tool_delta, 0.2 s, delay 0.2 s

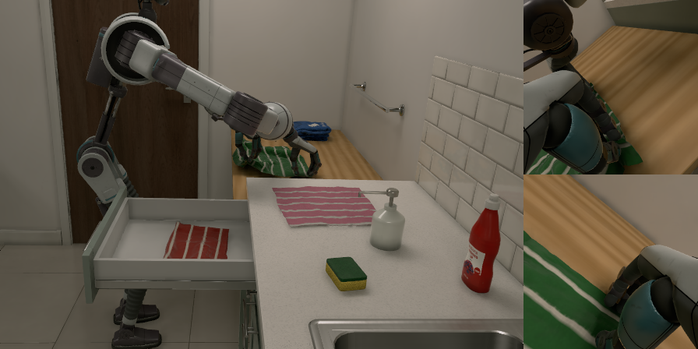R 212 679 1998, 1 100 0, 98 -1 20, 37, tips 21 29 153, 30 87 155, 6 87 154. L -28 626 1994, 6 100 -1, -98 7 21, 0, tips 22 -50 151, 29 -68 154, 6 -68 153. Base. Camera 1503, 2 33 94, 100 -5 0

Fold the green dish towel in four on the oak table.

R500500508500500500501i500500500m500500500 L500500500500500500501t501495498i500506498m500499500 B500500500
